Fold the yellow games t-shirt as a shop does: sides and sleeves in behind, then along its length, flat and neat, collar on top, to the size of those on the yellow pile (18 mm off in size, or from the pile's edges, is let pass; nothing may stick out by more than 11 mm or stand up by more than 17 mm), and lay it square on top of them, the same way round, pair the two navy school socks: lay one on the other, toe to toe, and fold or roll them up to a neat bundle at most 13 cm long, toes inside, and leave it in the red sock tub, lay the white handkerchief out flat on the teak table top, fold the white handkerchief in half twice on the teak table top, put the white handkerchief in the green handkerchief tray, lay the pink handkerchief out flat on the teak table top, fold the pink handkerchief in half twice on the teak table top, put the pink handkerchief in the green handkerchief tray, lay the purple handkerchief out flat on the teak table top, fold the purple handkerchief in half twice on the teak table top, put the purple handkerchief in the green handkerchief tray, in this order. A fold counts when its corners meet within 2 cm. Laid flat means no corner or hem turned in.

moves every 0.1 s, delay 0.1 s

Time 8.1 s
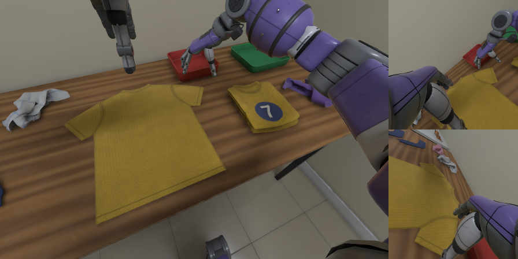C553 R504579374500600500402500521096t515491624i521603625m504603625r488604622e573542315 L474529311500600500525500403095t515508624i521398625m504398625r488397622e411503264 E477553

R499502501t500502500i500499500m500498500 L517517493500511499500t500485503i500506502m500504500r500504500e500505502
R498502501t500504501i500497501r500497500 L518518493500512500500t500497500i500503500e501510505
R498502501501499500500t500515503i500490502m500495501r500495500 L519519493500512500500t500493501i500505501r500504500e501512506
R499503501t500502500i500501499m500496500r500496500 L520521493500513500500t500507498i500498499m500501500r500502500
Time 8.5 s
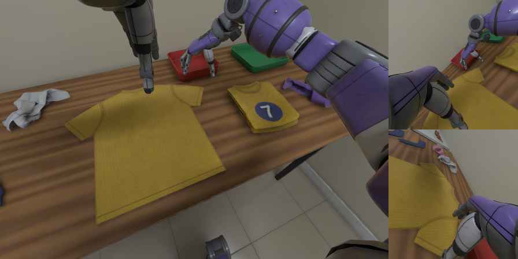C553 R503580374500600500402500521088t515496625i521597627m504601625r488601622e572542315 L482536308500600500508500400083t515501626i521404627m504401625r488401622e411504265 E477553

R499503501i500504498m500495500r500496500 L520521493500514500500t500503499i500501499m500505500r500505500
R499504501r500497500 L520522492500515500500
R498504501t500498499i500503498m500496500r500495500 L520522492500515500500t500499499i500503500m500505500r500505500
R498504501500499500500t500502499i500498498r500497500 L519522493500515499500t500497500i500504500m500505500r500504500
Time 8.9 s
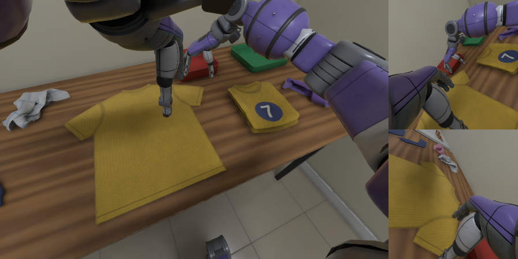C553 R503582375500600500402500520082t515498625i521595627m504595625r488595622e571543315 L490546304499600500487500401083t515503625i521405626m504406625r488406622e413510268 E477553

R498505501m500495500r500495500 L519522493500515499500t500494500m500505500r500505500
R498505500t500503500i500510498r500497500 L519523493500516500500t500496500i500503500m500505500r500505500
R499505501500499500500t500505500m500495500r500495500 L519523493500517500500t500495500i500505500m500505500r500505500
R499505501t500505500 L518523493500517500500i500503500m500505500r500505500
